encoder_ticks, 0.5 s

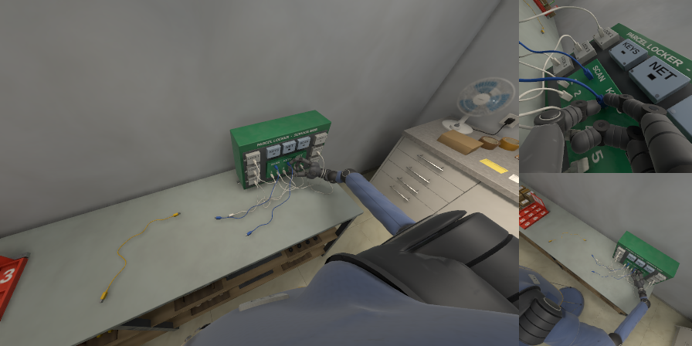R joints 2 45 0 72 -43 48 57, 763 -536 170, 69 72 9, 36 -45 81, 0, tips 0 -19 173, 15 6 173, -15 -25 119. Torso joints 932. Base. Head -24 47. Camera 126 -42 927, 62 -27 -73, -40 -92 0
2066,2561,2043,2863,1558,2599,2702,0,0,-19,173,15,6,173,-15,-25,119,932,0,0,2048,1779,2582

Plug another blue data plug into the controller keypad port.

2077,2561,2027,2850,1573,2620,2663,0,0,-3,166,15,-13,164,-15,-25,119,932,0,0,2048,1780,2582
